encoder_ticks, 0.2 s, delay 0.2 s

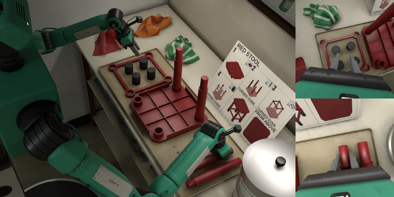R joints 36 30 -31 81 -148 78 22, 725 -318 23, 41 0 -91, 0 -100 0, 29. L joints 33 41 -25 107 -130 88 7, 634 295 150, 41 -20 -89, -43 -90 0, 32. Torso joints 679. Base. Camera -1 -1039 1378, 32 61 -73, 89 -46 0
2453,2386,1701,2969,364,2932,2294,29,2418,2519,1763,3263,574,3048,2129,32,679,0,0,2048

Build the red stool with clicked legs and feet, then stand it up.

2458,2396,1705,2999,373,2955,2301,0,2418,2519,1764,3264,574,3048,2129,32,679,0,0,2048
